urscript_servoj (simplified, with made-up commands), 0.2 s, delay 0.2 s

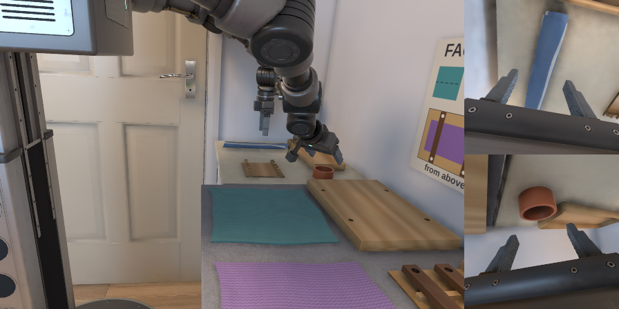R joints 73 -8 -123 53 -11 -21 -66, 684 123 70, 62 45 -64, -59 81 0, 80. L joints 88 41 -125 68 -55 11 -63, 573 448 72, 0 0 -100, -8 -100 0, 75. Torso joints 786. Base. Camera 267 -686 335, 15 94 -30, 99 -15 5
right: servoj([1.2785, -0.1422, -2.1479, 0.9266, -0.1989, -0.3616, -1.1511])
right: rq_move(70)
left: servoj([1.5328, 0.7083, -2.1862, 1.1897, -0.9531, 0.1963, -1.1001])
left: rq_move(80)
set_torso([0.786])
set_base([0.000, 0.000, 0.0000])

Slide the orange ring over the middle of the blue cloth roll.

right: servoj([1.1229, -0.2191, -2.1330, 0.6486, -0.1249, -0.2553, -1.2630])
left: servoj([1.4084, 0.6425, -2.1966, 1.0524, -0.8687, 0.2134, -1.1316])
set_torso([0.785])
set_base([0.000, 0.000, 0.0002])
